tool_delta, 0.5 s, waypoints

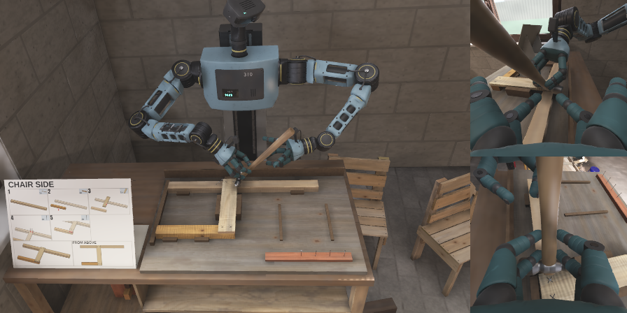R -16 972 1157, 72 64 -25, -22 -13 -97, 16, tips 19 -15 130, 19 17 131, -19 17 131, -19 -17 131. L 68 925 1184, -98 12 -16, -16 5 99, 112, tips 19 91 117, 19 -91 116, -19 -19 131, -19 20 131. Base. Camera 1083, -4 61 79, 100 6 0

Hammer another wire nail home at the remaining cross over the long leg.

R493511451514541503485t500525486i500464477m500461475r500537477 L500500501500500500500t500500500i500499499m500500500r500500500 B500500500
